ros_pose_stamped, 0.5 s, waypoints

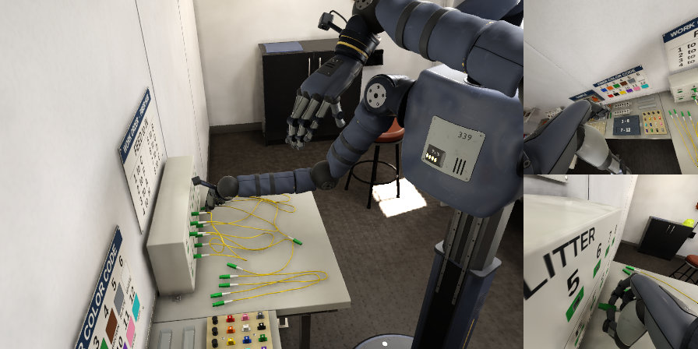R 452 -662 942, 36 -26 -90, -50 -86 5, 0, tips 17 36 106, 19 56 109, 7 45 63, -10 42 56, -22 42 51. L 433 -85 1471, 0 0 -100, -100 0 0, 96, tips 15 12 123, 21 -106 124, 4 -106 125, -13 -107 122, -28 -104 102. Base. Camera 863 419 1787, -44 -73 -53, -84 54 -5
right_pose: {position: {x: 0.4524, y: -0.6617, z: 0.9418}, orientation: {x: 0.942, y: -0.250, z: 0.211, w: 0.081}}
right_gripper: {position: 0.0000}
right_thumb: {thumb_x: 0.0168, thumb_y: 0.0360, thumb_z: 0.1061}
right_index: {index_x: 0.0192, index_y: 0.0558, index_z: 0.1089}
right_middle: {middle_x: 0.0066, middle_y: 0.0447, middle_z: 0.0626}
right_ring: {ring_x: -0.0104, ring_y: 0.0422, ring_z: 0.0563}
right_little: {little_x: -0.0219, little_y: 0.0419, little_z: 0.0509}
left_pose: {position: {x: 0.4326, y: -0.0850, z: 1.4712}, orientation: {x: 0.707, y: -0.707, z: 0.000, w: 0.000}}
left_gripper: {position: 0.0960}
left_thumb: {thumb_x: 0.0151, thumb_y: 0.0120, thumb_z: 0.1231}
left_index: {index_x: 0.0211, index_y: -0.1057, index_z: 0.1242}
left_middle: {middle_x: 0.0040, middle_y: -0.1062, middle_z: 0.1253}
left_ring: {ring_x: -0.0125, ring_y: -0.1069, ring_z: 0.1216}
left_little: {little_x: -0.0281, little_y: -0.1044, little_z: 0.1022}
base: {forward: 0.0000, left: 0.0000, turn_left: 0.000}

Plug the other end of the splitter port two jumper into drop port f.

right_pose: {position: {x: 0.4537, y: -0.6635, z: 0.9409}, orientation: {x: 0.934, y: -0.277, z: 0.208, w: 0.087}}
right_thumb: {thumb_x: 0.0208, thumb_y: 0.0540, thumb_z: 0.0951}
right_index: {index_x: 0.0232, index_y: 0.0368, index_z: 0.0949}
right_middle: {middle_x: 0.0066, middle_y: 0.0450, middle_z: 0.0632}
right_ring: {ring_x: -0.0104, ring_y: 0.0432, ring_z: 0.0553}
right_little: {little_x: -0.0213, little_y: 0.0411, little_z: 0.0513}
left_pose: {position: {x: 0.4330, y: -0.0856, z: 1.4711}, orientation: {x: 0.707, y: -0.707, z: 0.000, w: 0.000}}
